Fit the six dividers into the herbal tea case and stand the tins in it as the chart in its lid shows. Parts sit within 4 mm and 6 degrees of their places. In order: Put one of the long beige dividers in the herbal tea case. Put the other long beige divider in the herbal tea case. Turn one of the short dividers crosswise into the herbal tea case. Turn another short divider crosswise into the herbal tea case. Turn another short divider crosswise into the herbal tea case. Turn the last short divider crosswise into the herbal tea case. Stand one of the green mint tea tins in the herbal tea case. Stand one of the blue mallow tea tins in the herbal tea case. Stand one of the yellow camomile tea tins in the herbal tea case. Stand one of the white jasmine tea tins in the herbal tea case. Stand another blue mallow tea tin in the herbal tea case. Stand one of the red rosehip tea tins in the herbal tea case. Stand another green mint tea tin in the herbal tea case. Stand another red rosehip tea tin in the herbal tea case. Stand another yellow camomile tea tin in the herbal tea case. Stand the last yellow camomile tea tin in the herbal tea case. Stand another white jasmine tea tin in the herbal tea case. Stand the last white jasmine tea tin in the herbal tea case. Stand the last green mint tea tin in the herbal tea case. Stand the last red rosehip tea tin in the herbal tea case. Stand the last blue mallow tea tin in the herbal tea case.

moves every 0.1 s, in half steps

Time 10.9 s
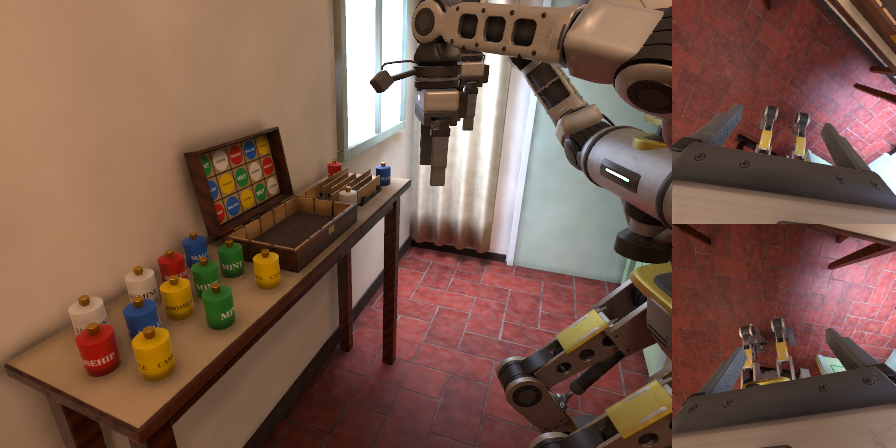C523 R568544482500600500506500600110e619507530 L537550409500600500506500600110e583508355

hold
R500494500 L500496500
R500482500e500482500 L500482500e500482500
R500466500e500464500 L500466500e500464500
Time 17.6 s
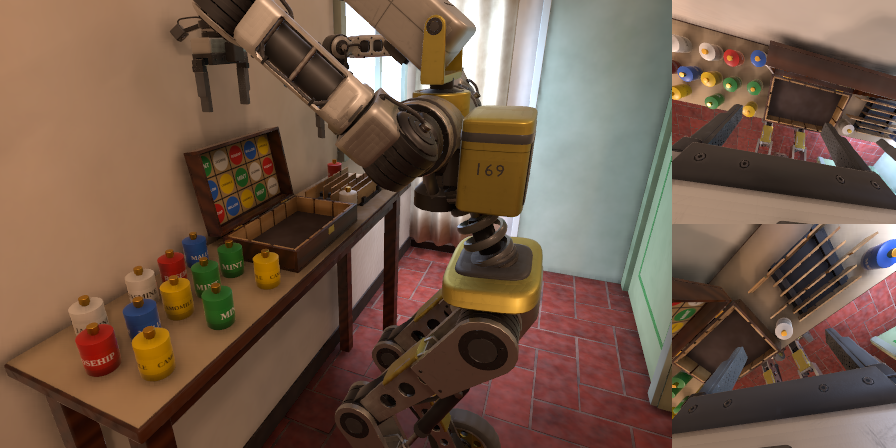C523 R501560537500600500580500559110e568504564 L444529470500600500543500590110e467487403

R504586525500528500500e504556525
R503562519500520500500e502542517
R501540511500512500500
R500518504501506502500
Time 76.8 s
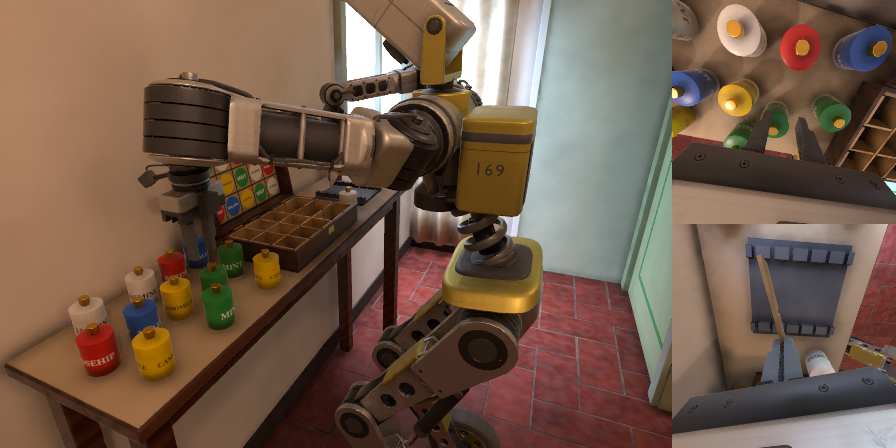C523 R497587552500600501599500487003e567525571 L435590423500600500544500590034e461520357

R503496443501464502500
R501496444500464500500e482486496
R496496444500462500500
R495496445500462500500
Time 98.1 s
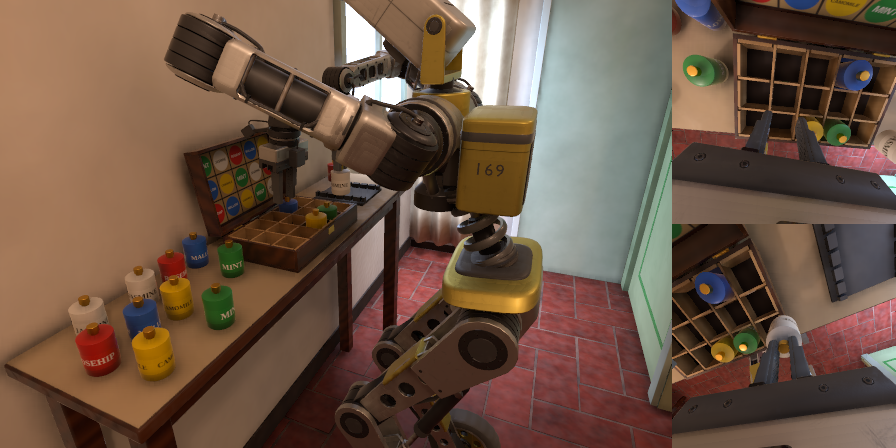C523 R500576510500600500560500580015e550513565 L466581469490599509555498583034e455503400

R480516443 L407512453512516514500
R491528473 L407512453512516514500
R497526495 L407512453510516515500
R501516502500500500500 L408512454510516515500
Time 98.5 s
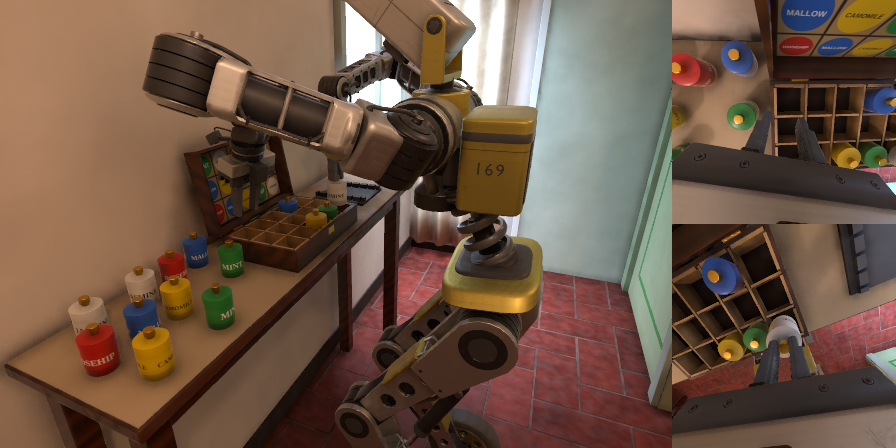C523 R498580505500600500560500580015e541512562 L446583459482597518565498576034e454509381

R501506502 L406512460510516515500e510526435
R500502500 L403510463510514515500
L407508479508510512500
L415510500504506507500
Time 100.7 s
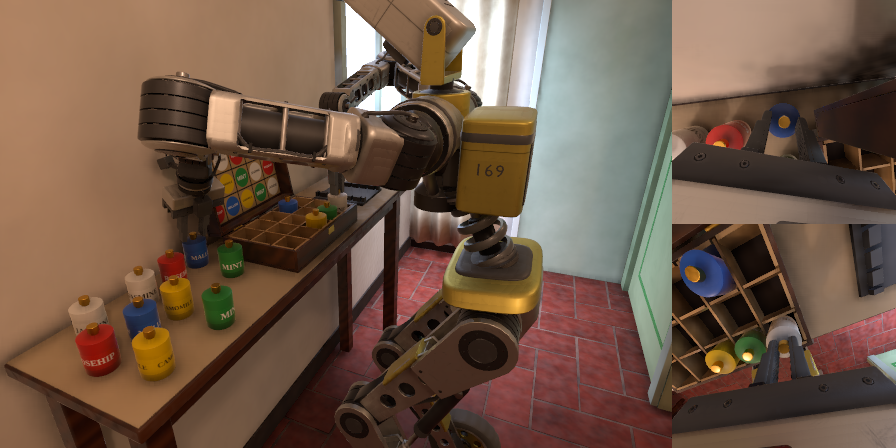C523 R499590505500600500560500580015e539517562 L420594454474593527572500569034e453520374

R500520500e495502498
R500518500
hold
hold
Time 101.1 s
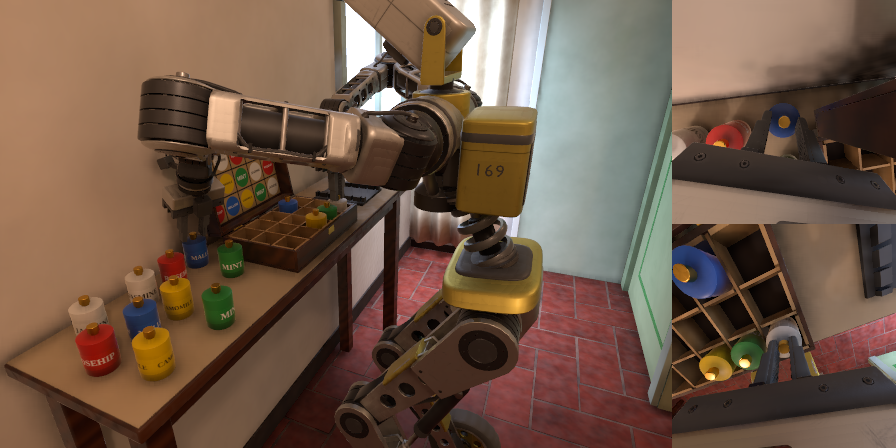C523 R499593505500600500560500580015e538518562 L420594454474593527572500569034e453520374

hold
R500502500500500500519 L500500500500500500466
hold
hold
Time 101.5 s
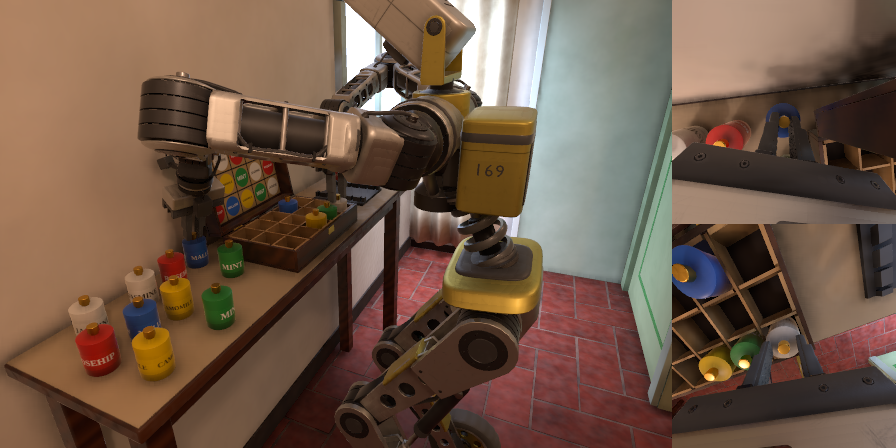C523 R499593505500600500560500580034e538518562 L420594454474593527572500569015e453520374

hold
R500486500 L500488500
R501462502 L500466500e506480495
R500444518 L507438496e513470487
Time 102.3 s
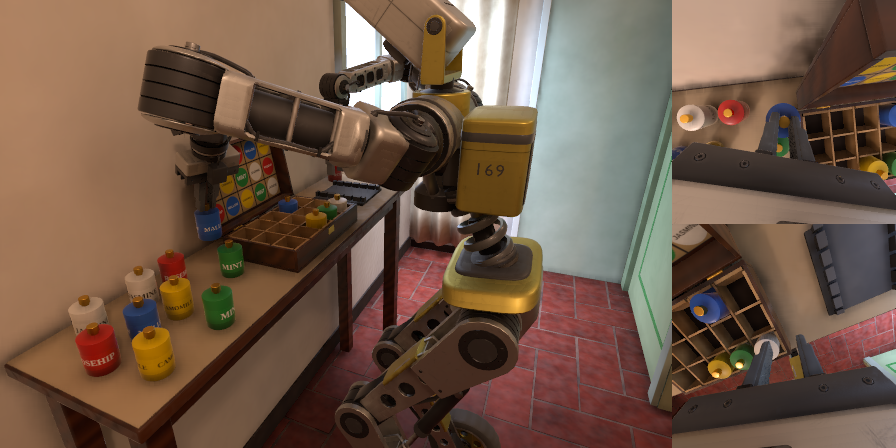C523 R498579519498600501562500579034e552515566 L430577453474593527572500569015e457512368

R499506610504504503500 L607490518500496500500e506472513
R497508611504506503500 L607490527500494500500e501466533
R496510609504506503500 L606490534499494498500e498462550
R498510608504506503500 L606490537499496498500e500460563
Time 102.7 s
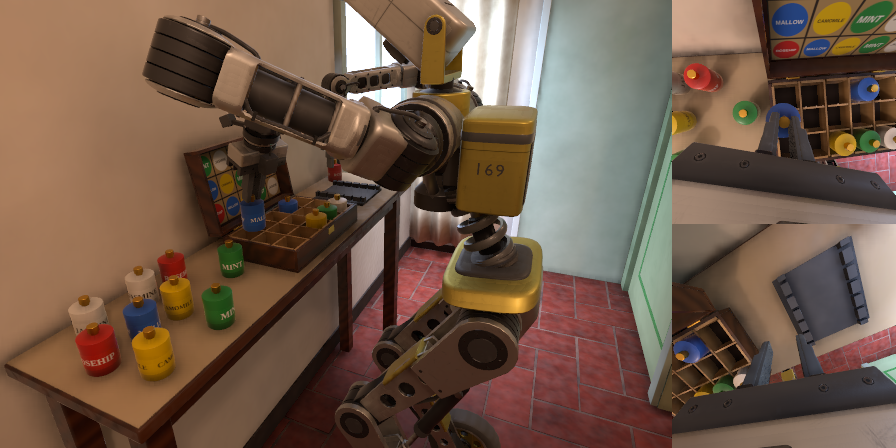C523 R498581546496600503565500576034e566521570 L456574459473593526569500572015e458505374

R499508610504506504500 L606492537499496498500e504458574
R498508608504506504500 L602498534502494499500e505460582
R498508608504506504500 L592510532e507468586
R496508609504506503500 L568522524502496499500
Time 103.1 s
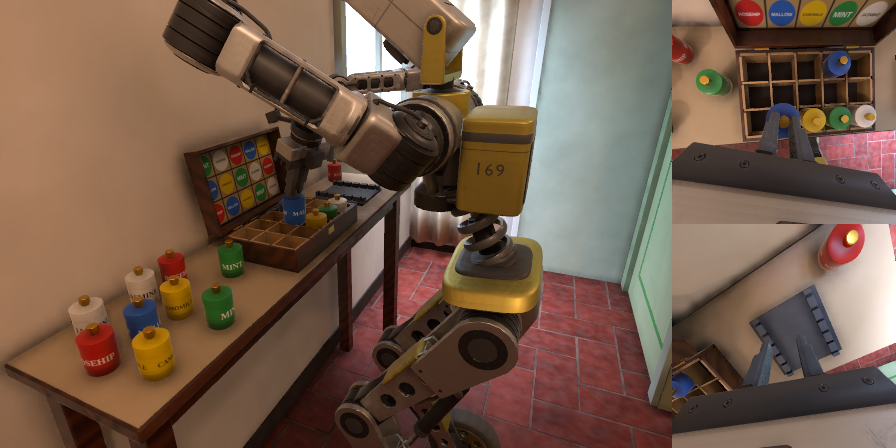C523 R498583569494600506568500573034e573525571 L477575466472593525567500574015e459497392

R498510608504504503500 L533530513499498498500
R497508606504504503500 L508526503
R498508608504506504500 L500518500
R496508605504506504500
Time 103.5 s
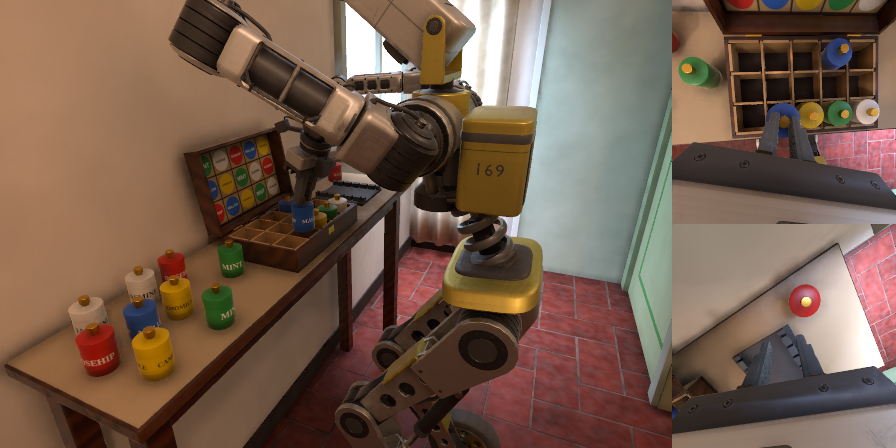C523 R497585593492599508571500570034e572527571 L479580467472593525567500575015e459497399

R496512596504504503500 L500502500
R496516572504504503500
R496524538
R497522513
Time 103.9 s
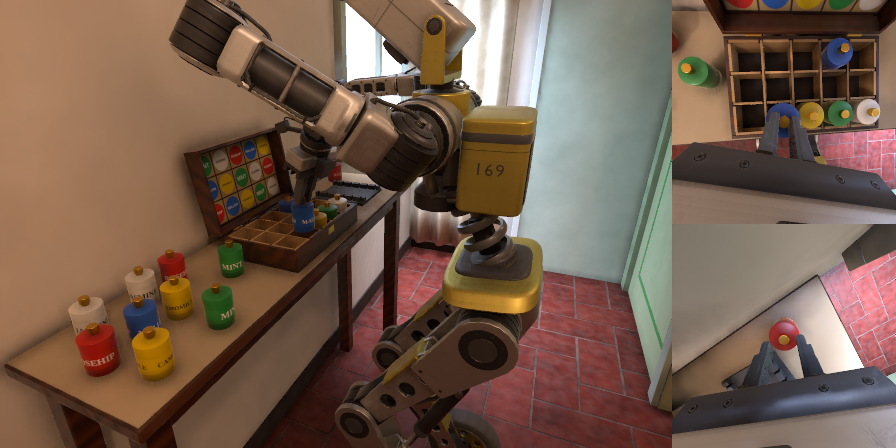C523 R497589605491599509573500569034e568529571 L479580467472593525567500575015e459498399

hold
hold
hold
hold
R499510498e497492499 L499504498499500498500
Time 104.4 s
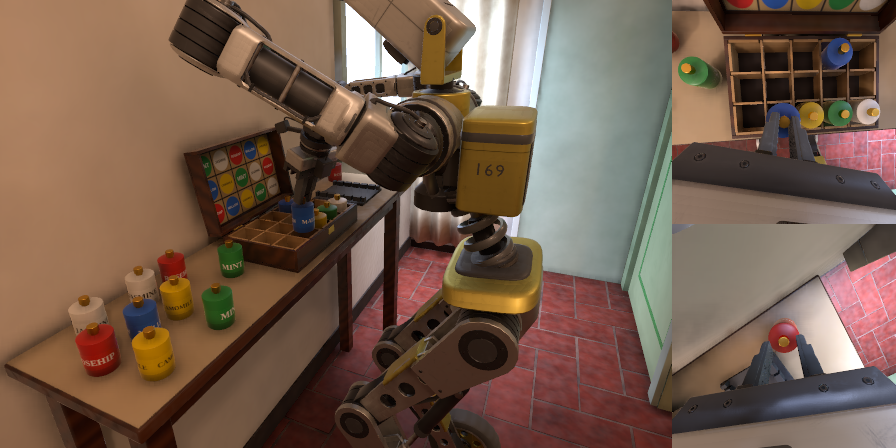C523 R497590606491599510573500569034e568529571 L479580467472593525567500575015e459498399

R499520498e496496500 L499508498
R497522499e496502500 L499514498
R498522501e498510501 L502520499
R500514500e498506501 L502524499
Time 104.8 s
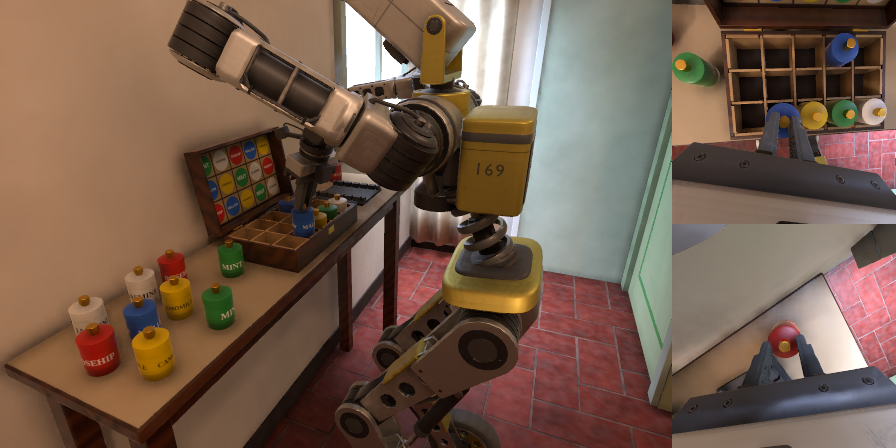C523 R496594605491599510573500569034e567530571 L479584466473593524567500575015e458499400

L500522500
L500520500
L500520500
L500520500
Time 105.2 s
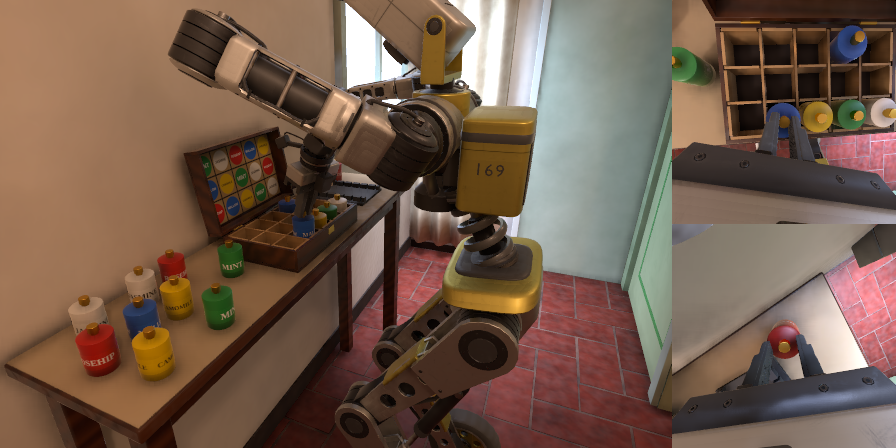C523 R497595605491599510573500569034e567530571 L479588466473593524566500575015e456502402

L500520500
L500518500
L500516500
L500510500
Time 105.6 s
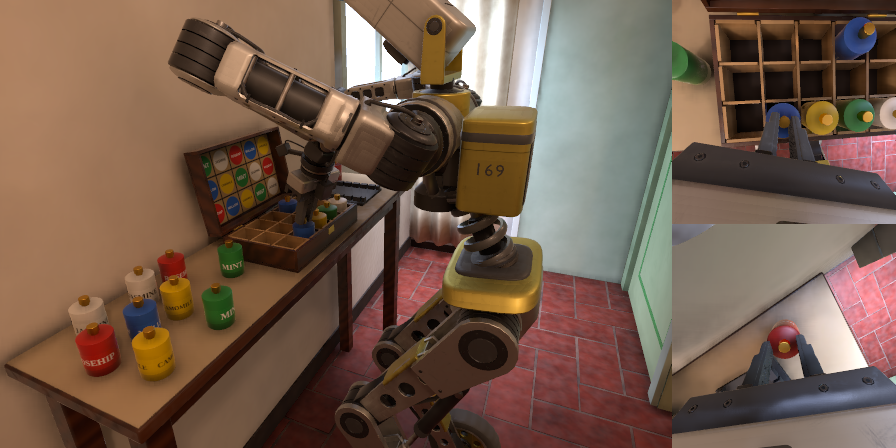C523 R497595605491599510573500569034e567530571 L479592466473593524567500575015e455504404

hold
L500502500
hold
R500500500500500500466 L500502500499500498519
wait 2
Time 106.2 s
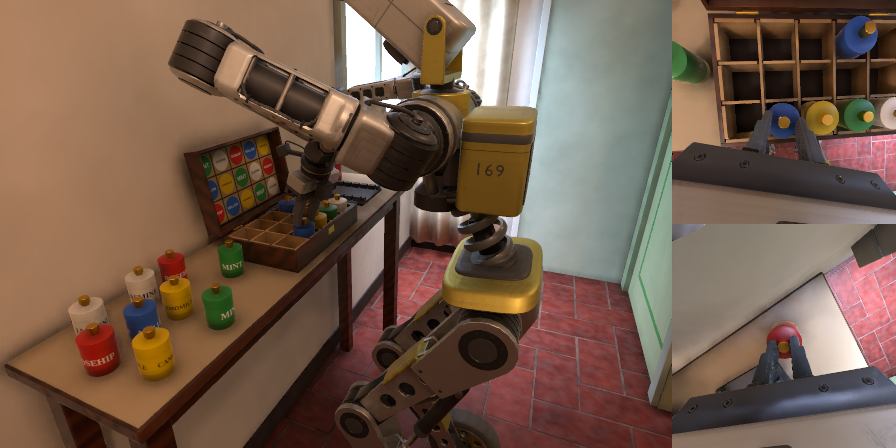C523 R497595605491599510573500569015e567530571 L479592466474593524567500575034e455505404

hold
R500496500 L500496500
R499480498 L500474500
R498460492 L494454496
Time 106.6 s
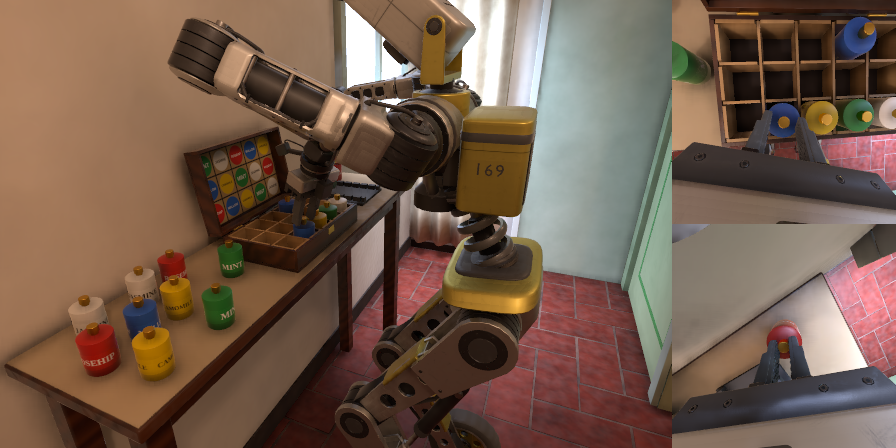C523 R496593605491599510573500569015e567529571 L479590466474593524567500575034e455503403

R496444469500498500500 L467452479496494493500
R492440444 L440464461490486485500e504496413
R488454419500498500500 L420486446486482480500e501514412
R488476405500498500500 L413504443485482479500e497528423
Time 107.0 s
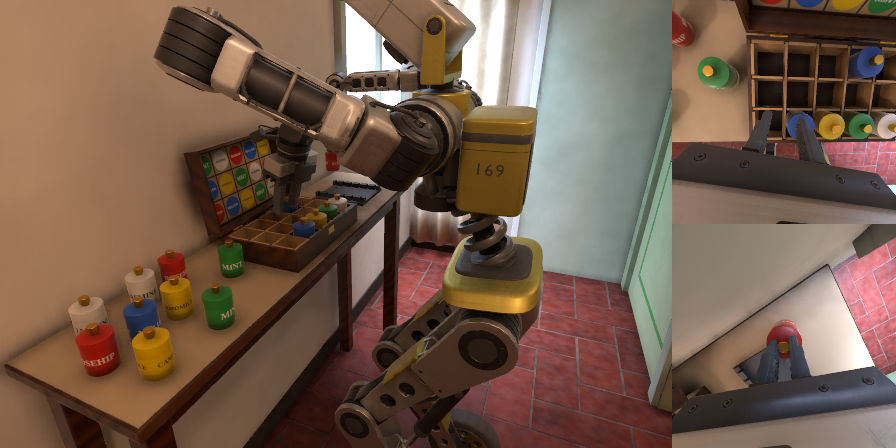C523 R495582594490599510572500570015e570526571 L468583459481597516560498580034e456502387

R490488400 L410512440485482479500e496534435
R488492396499496498500 L411512442485482479500e497532450
R488494396 L417514445486484480500e497528468
R487492397 L427516452487486484500
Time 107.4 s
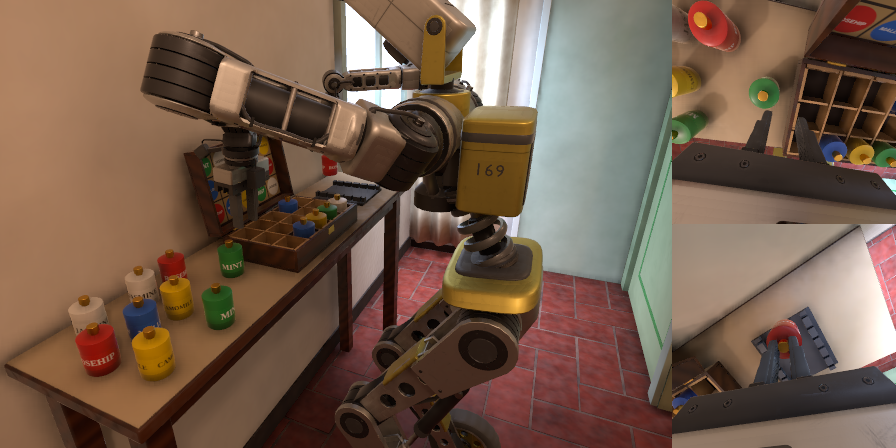C523 R493580575491599510570499571015e570524570 L451585448494600506550498587034e456509375

R487492397498498501500 L453522470491490491500
R488492396498496501500 L480526487
R489494398500496500500e462474492 L495518498
R487492399500496500500 L498506501500500500500
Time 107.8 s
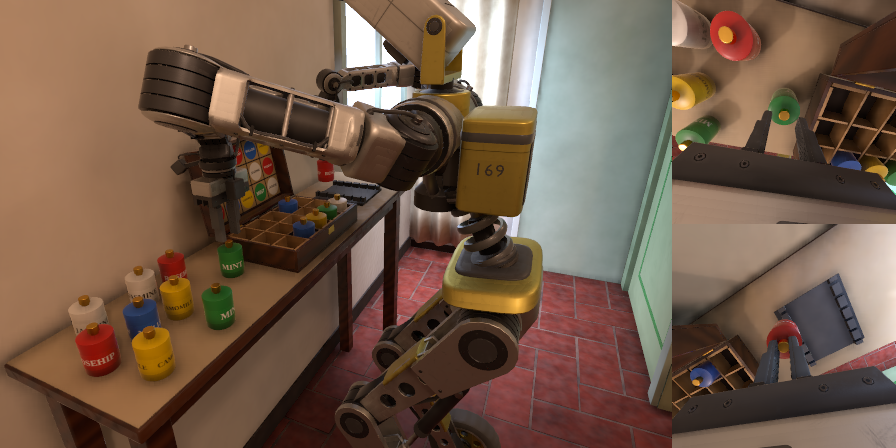C523 R490578550490599510569500573015e563520569 L443590443500600500545500589034e455513375

R487492397
R487494397497498499500 L500500500
R488494396
R487492399500496500500e434470470
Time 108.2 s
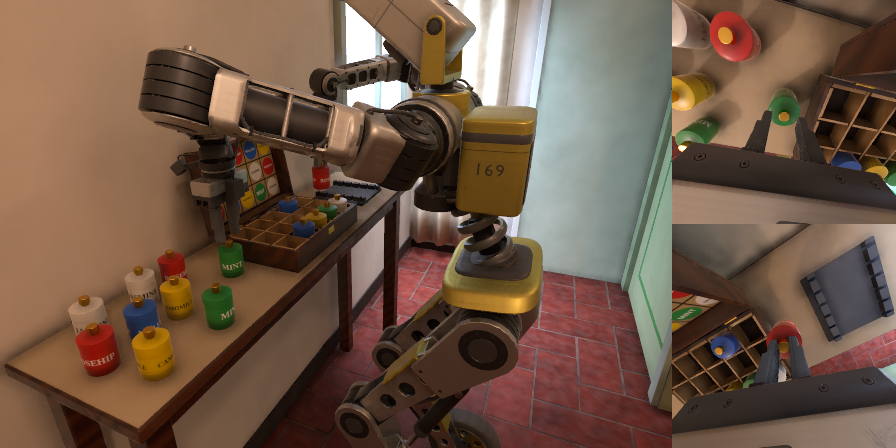C523 R487577528490599509568500574015e550515566 L442590443500600500545500589034e455513375

R489498407e435474468
R491504420e442480469
R494516452498498501500e463494480
R498524483
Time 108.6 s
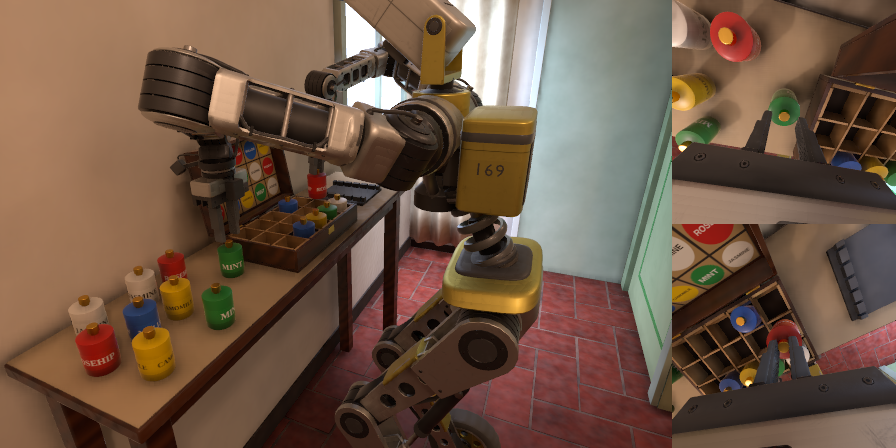C523 R485578511490599510566499575015e538511559 L442590442500600500545500589034e455513375

R500520500
R499510503
hold
hold
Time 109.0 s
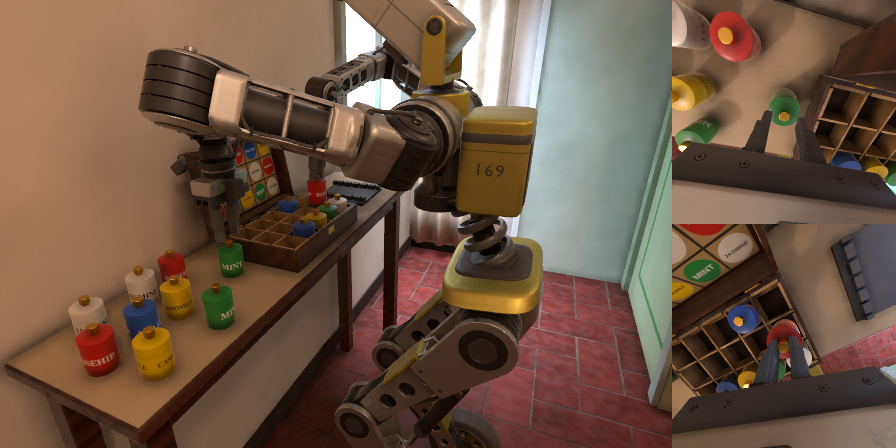C523 R485581511490599509566500575015e538512559 L442590443500600500545500589034e455513375

R500500500
hold
L500502500
R502504499 L500510500
R502508499 L498518501
R500514500 L498524501
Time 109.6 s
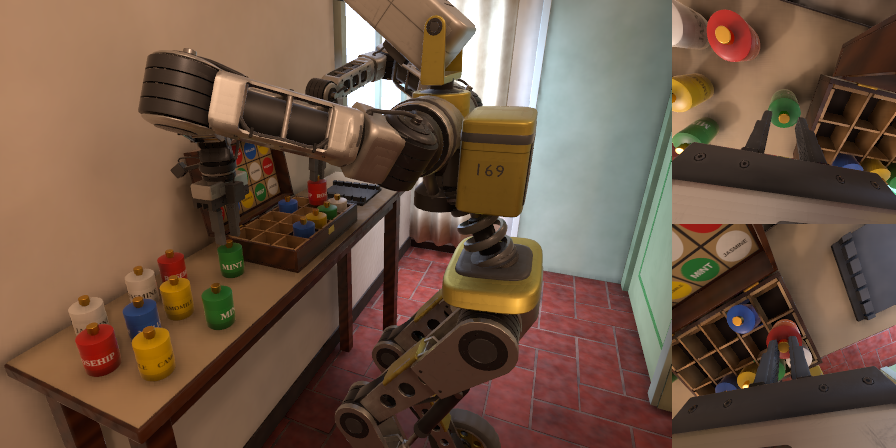C523 R486581511490599509566500575015e537513560 L442591443500600500545500589034e454514375

R500520500 L498522501
R502524499 L500514500
R502522499
R500520500
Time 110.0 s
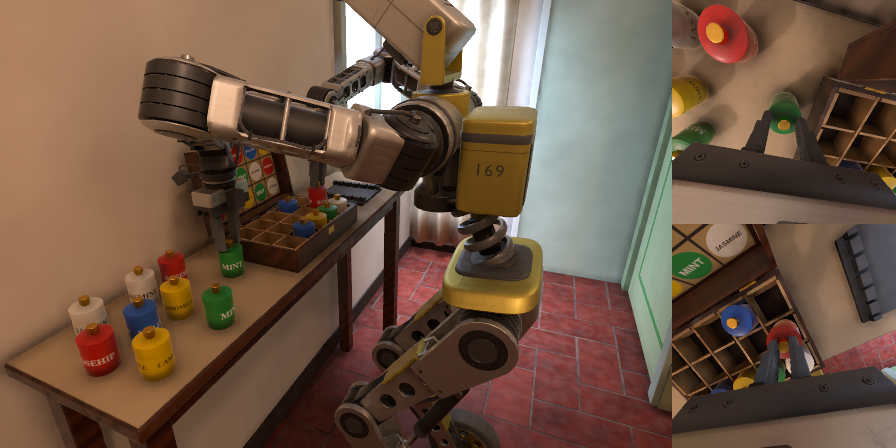C523 R486586511490599509566500575015e536515560 L442595443500600500545500589034e454515376

R500520500
R500520500
R500520500
R500520500
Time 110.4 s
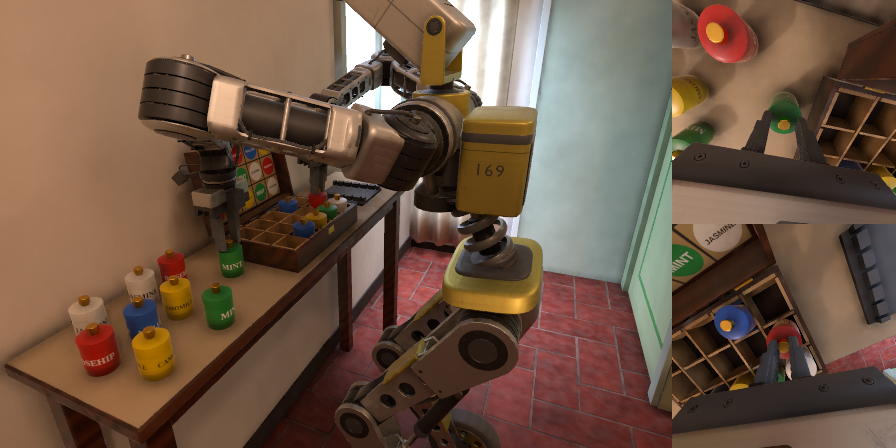C523 R486590511490599509566500575015e535517560 L442595443500600500545500589034e454515376

R500518500
hold
R500502500
hold
hold
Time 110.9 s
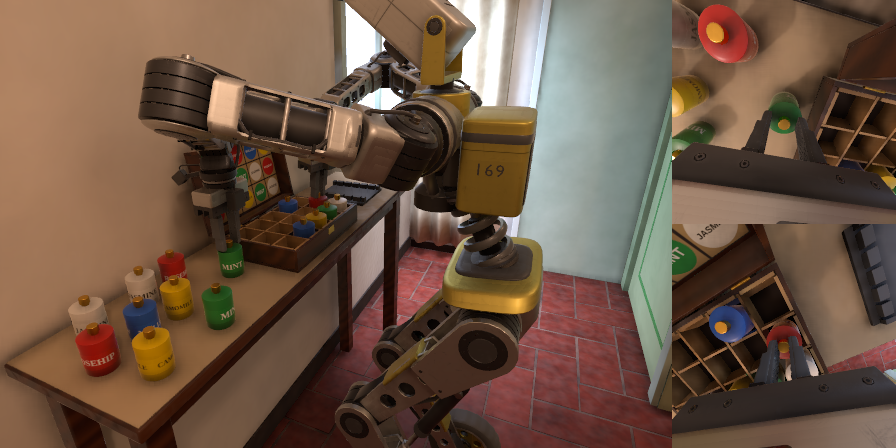C523 R486593511490599509566500575015e535518560 L442595443500600500545500589034e454515376

R500502500500500500519 L501500502500500500466
hold
L500500500
hold
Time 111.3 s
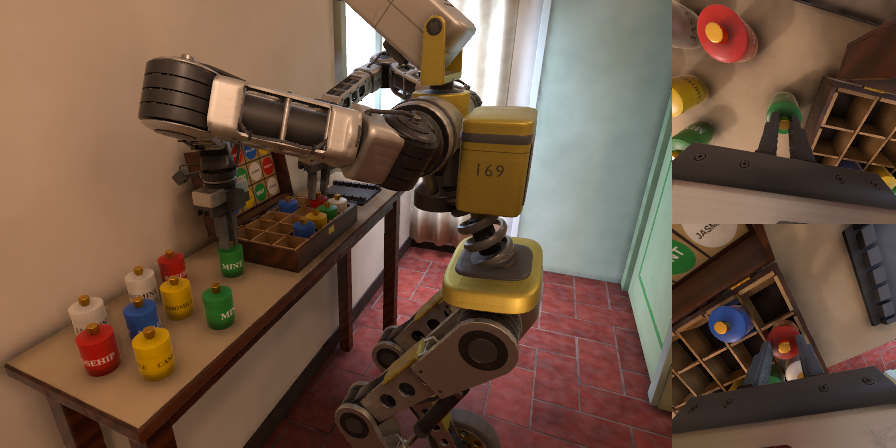C523 R486593511490599509566500575034e535518560 L442595443500600500545500589015e454515376

R500486500 L500490500
R501462502 L500470500
R511444517499496498500 L502444504
R533440544497492495500e566480525 L505424506e514464497
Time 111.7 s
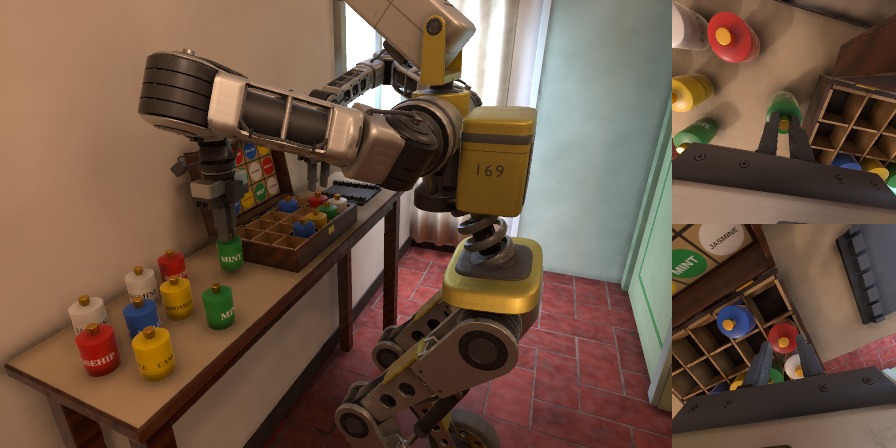C523 R486586512490599509565500576034e538516561 L442589443500600500545499589015e455513375

R549450567495486494500e596492535 L517428525
R559468582494482492500 L538452553
R564480589496482491500 L553476574
R565482590496482491500 L556488581
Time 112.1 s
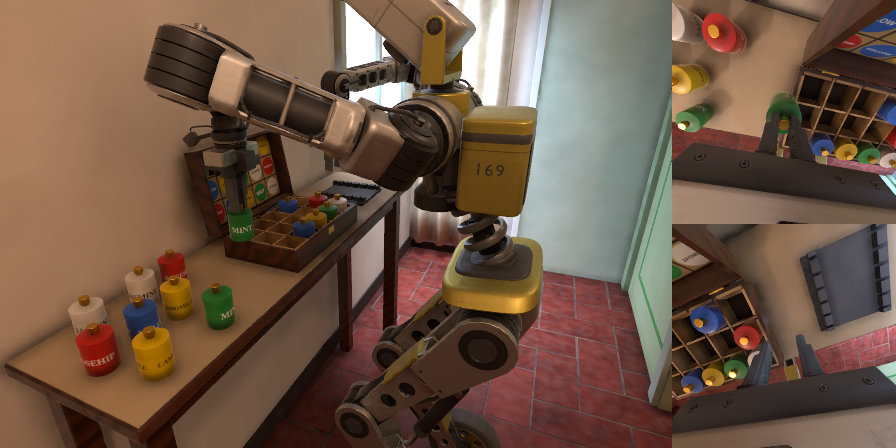C523 R498578529494600504556500583034e560518568 L449578453500600500545500589015e455506383

R563482585496482491500 L559494582e500478585
R558486580496482491500 L559496582e505480587
R545498563496486493500 L559496582e508484588
R524514535 L559496582e512490586
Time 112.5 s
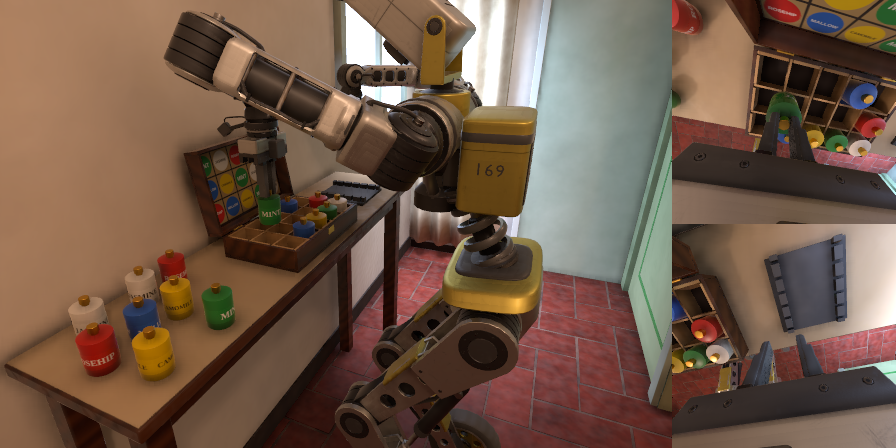C523 R511575545499600499545501589034e578525570 L462577471500600500545500589015e456502401

R509520513 L555498578
L550504569
L536512549
L515522521
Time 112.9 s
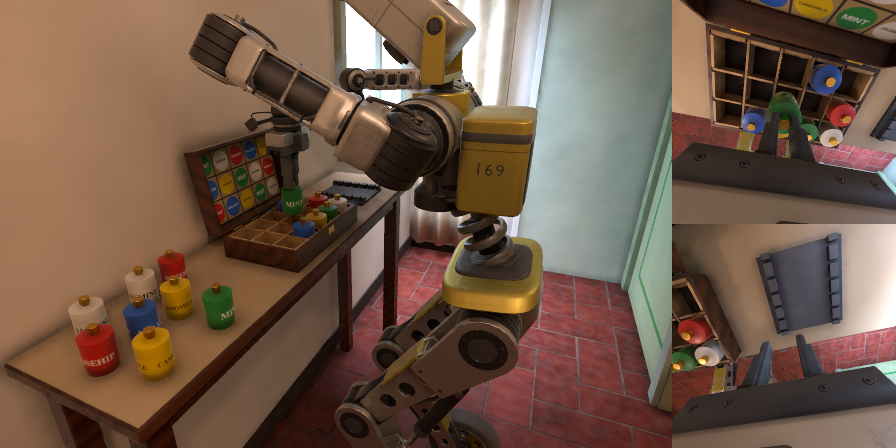C523 R512578547500600500544500590034e580527570 L472577484500600500545500589015e459502417

L502522504
L499516498
hold
hold
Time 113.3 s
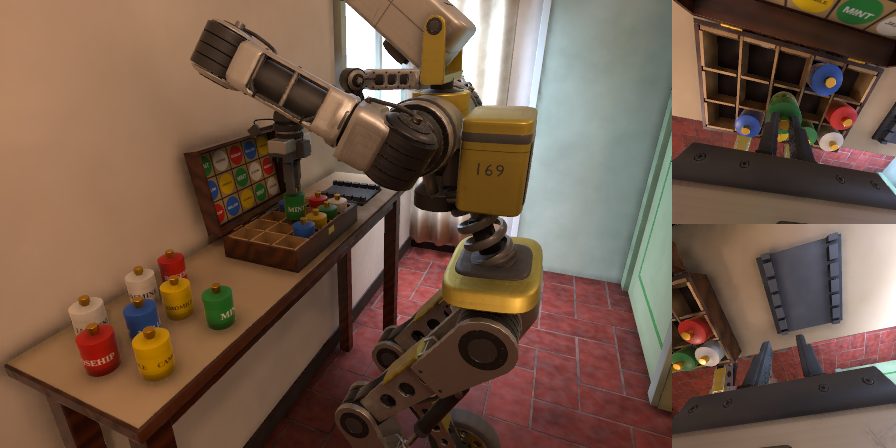C523 R512578547500600500545500590034e580527570 L473581486500600500545500589015e458504418

hold
L500504500
L498508501
L498516501
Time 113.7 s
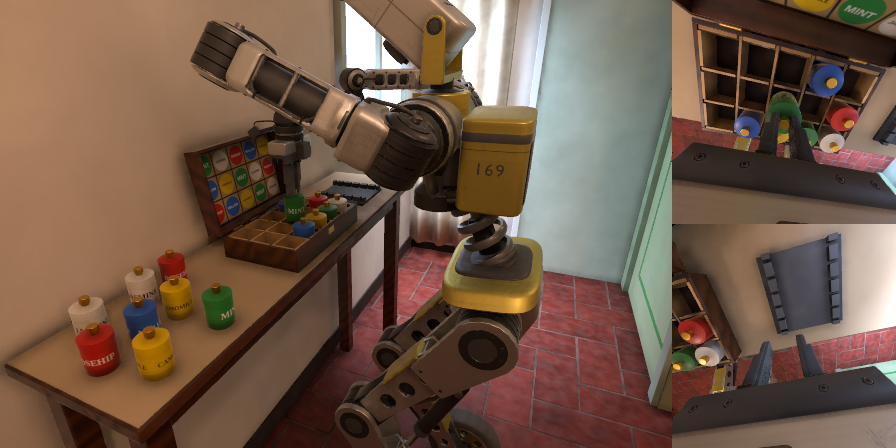C523 R512578547500600500545500590034e580527570 L473582486500600500545500589015e458504418

L500520500
L500522500
L500522500
L500522500
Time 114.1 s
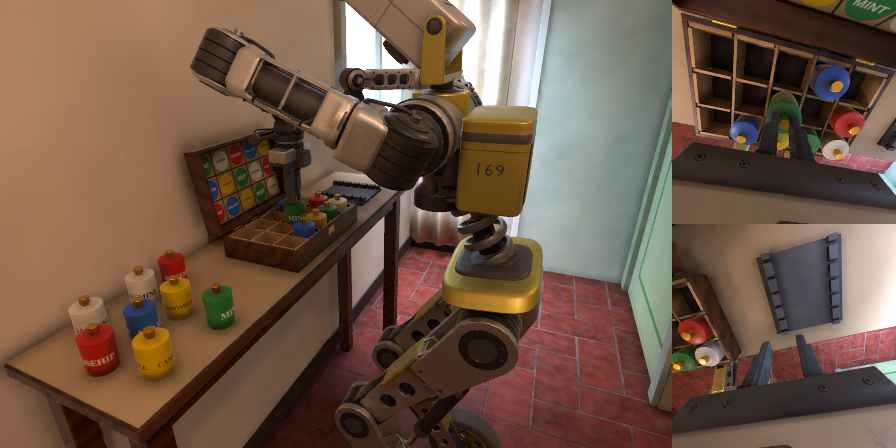C523 R512578547500600500545500590034e580527570 L473587486500600500545500589015e457506419

L500520500e501504506
L500520500e501502506
L500518500
L502518499
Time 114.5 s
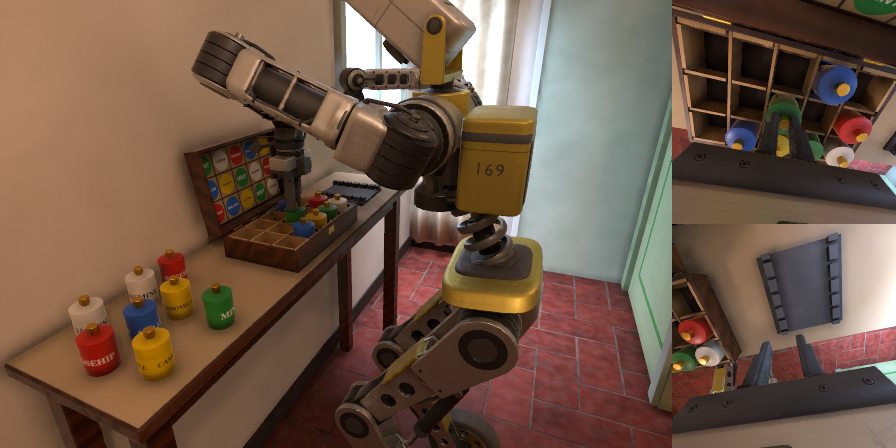C523 R512578547500600500545500590034e580527570 L473591486500600500545500589015e457508421

L500518500
hold
L500502500
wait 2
L500502500500500500519
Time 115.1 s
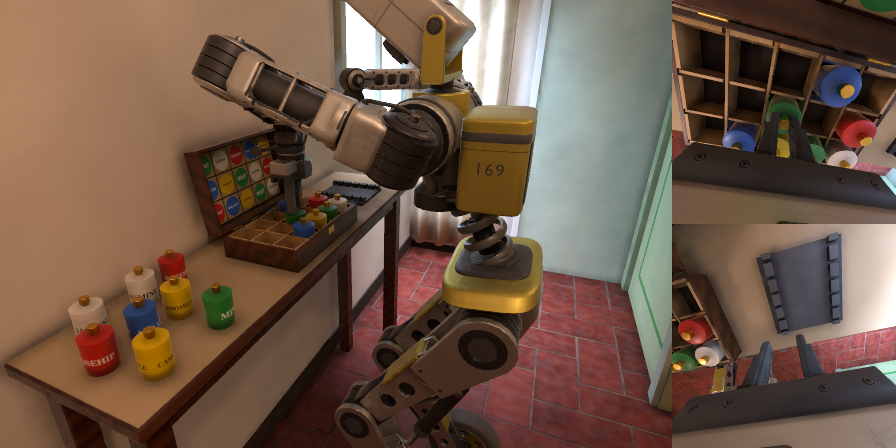C523 R512578547500600500545500590034e580527570 L473593486500600500545500589015e457509421

hold
hold
hold
L500486500
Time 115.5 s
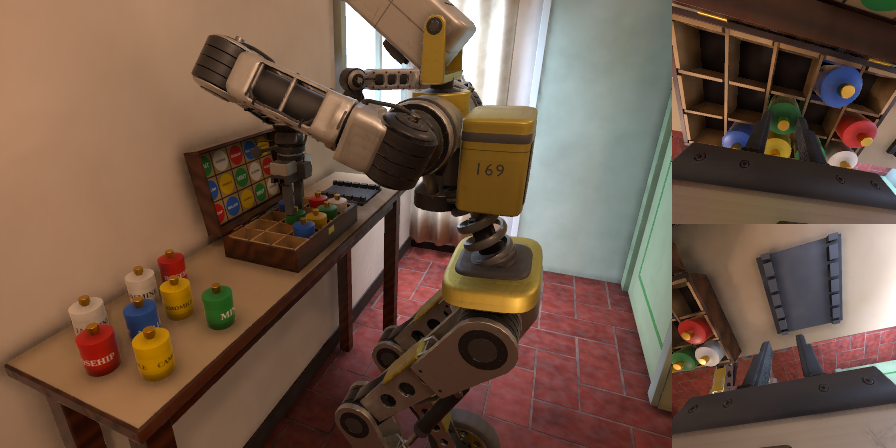C523 R512578547500600500545500590034e580527570 L473593486500600500545500589034e457509421

L499462498
L485442487
L464434469
L443446448
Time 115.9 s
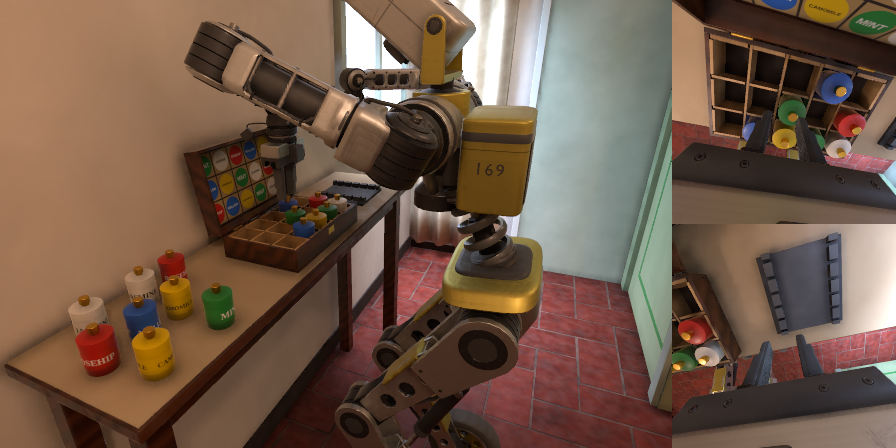C523 R512578547500600500545500590034e580527570 L468581481500600501545499589034e457505415

L428474433e487494421
L420498426e487506421
L418506425e488514423
L418506425e492518426
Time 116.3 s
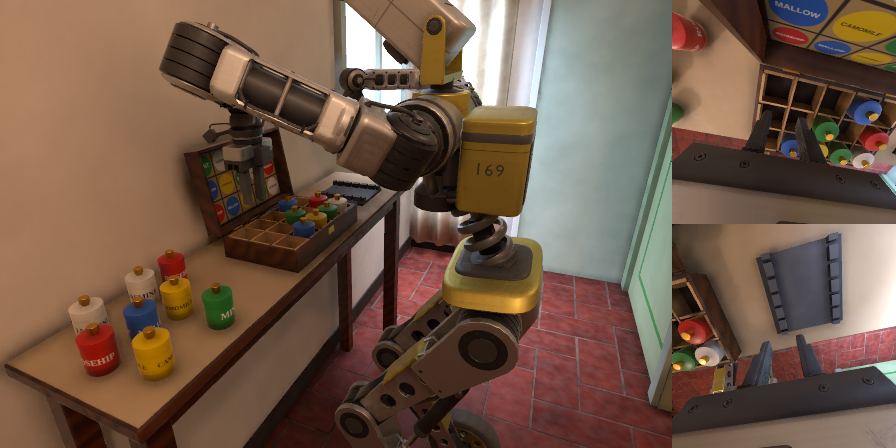C523 R512578547500600500545500590034e580527570 L453580467500600501545499589034e454505397

L418508425e495518431
L418508425e497520436
L418508425e500520442
R500502500 L420508424e503522447
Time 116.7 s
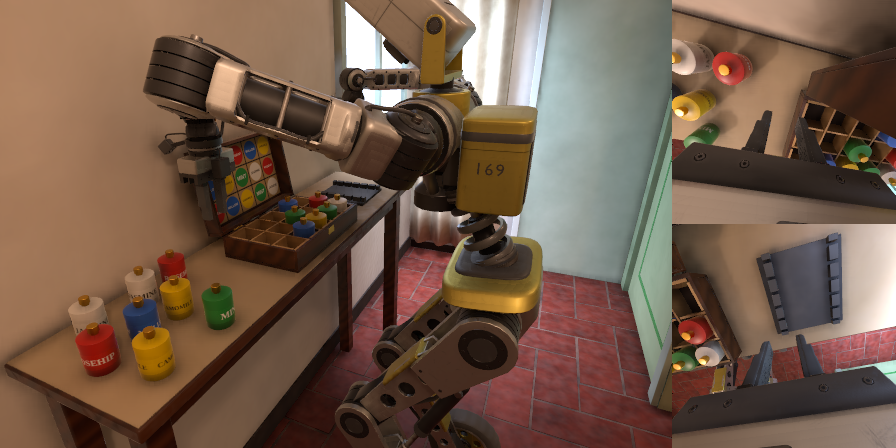C523 R512578547500600500545500590034e580527570 L433582449500600501545499589034e454510383

L420508424e504522453
L422514429e502522463
L430524436
L450532453
